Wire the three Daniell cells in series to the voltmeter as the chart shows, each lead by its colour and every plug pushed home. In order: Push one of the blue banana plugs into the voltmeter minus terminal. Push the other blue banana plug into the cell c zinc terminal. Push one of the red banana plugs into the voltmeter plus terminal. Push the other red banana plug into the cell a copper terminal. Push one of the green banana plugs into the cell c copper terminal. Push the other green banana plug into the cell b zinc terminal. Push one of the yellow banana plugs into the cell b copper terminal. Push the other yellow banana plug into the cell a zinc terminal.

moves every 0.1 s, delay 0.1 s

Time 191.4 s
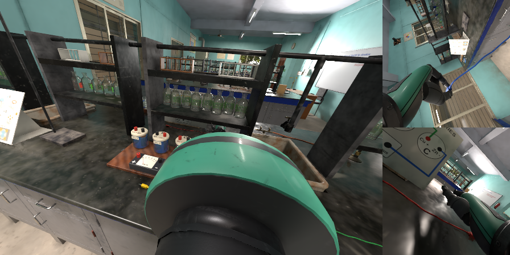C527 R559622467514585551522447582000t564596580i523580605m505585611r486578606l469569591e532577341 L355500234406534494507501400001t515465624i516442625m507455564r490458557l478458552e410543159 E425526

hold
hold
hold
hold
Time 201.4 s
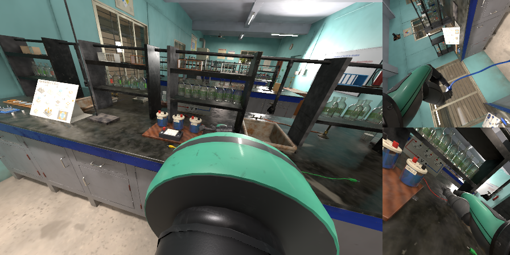C527 R547599416511591540524459588000t564596580i523580605m505584611r486578606l469569591e537606302 L355500234406534494507501400001t515465624i516442625m507455564r490458557l478458552e410543159 E425526

hold
hold
hold
hold
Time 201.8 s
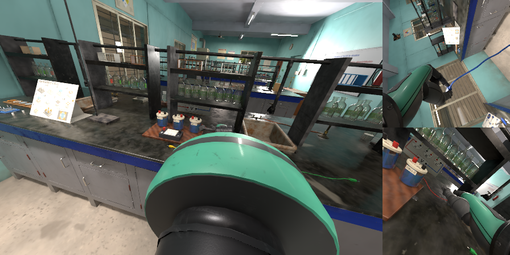C527 R547599416511591540524458588000t564596580i523580605m505584611r486578606l469569591e537606302 L355500234406534494507501400001t515465624i516442625m507455564r490458557l478458552e410543159 E425526

hold
hold
hold
hold
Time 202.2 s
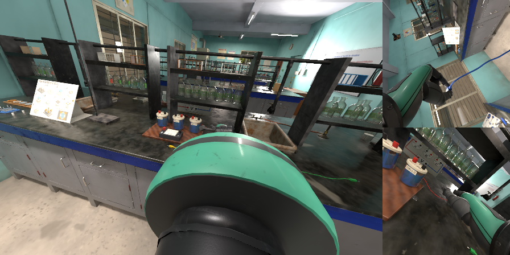C527 R547599416511591540524458588000t564596580i523580605m505584611r486578606l469569591e537606302 L355500234406534494507501400001t515465624i516442625m507455564r490458557l478458552e410543159 E425526

hold
hold
hold
hold
